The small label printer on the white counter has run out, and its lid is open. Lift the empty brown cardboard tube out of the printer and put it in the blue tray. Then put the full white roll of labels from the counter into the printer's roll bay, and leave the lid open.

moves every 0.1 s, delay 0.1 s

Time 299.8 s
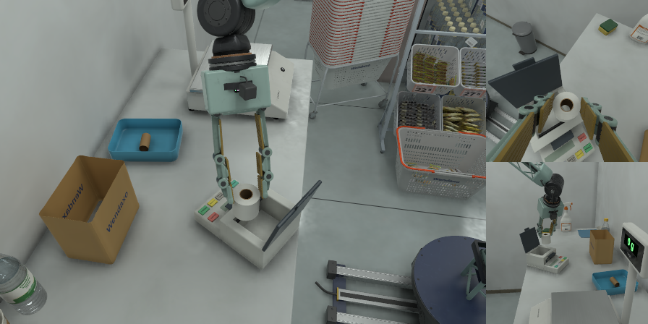C547 R506652378513586450404498472057e591512422

R518518506499492497500
R510515501
R503509500
hold
hold
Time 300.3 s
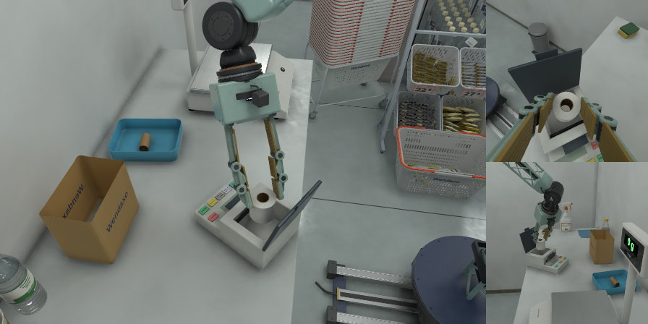C547 R511658379519585450406500465057e589515423

hold
R501512500
R502525499
R502533499
R501532500
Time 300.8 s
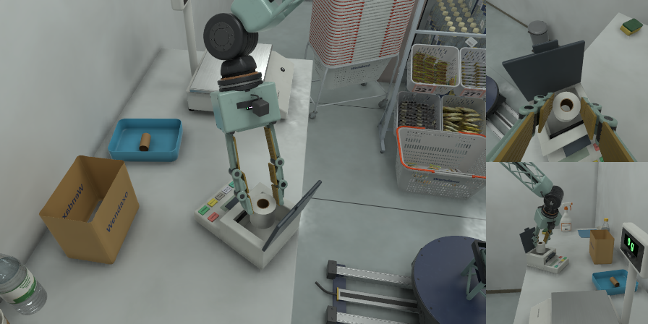C547 R511667379519585450406501465057e586520423

R500528501500500501500
R500524500
R500518500
R500513500
R501507500
